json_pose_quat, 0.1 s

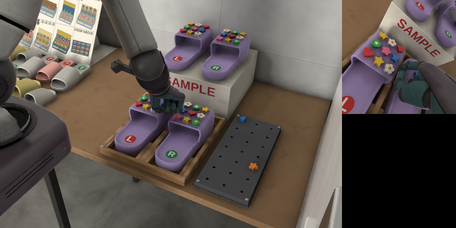R 428 -140 72, -14 -1 -99, 99 0 -14, 0, tips 33 78 94, 29 110 122, 6 40 64, -10 38 58, -22 38 54. Base. Camera -232 -516 656, 71 37 -59, 46 -89 0
{"arm": {"position": [0.428, -0.140, 0.072], "rotation": [0.048, -0.705, -0.706, 0.052], "gripper": 0.000, "thumb": [0.033, 0.078, 0.094], "index": [0.029, 0.110, 0.122], "middle": [0.006, 0.040, 0.064], "ring": [-0.010, 0.038, 0.058], "little": [-0.022, 0.038, 0.054]}, "base": [0.000, 0.000, 0.000]}

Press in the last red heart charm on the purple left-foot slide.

{"arm": {"position": [0.428, -0.142, 0.072], "thumb": [0.032, 0.078, 0.094], "index": [0.028, 0.109, 0.122], "middle": [0.006, 0.039, 0.064], "little": [-0.022, 0.038, 0.055]}}
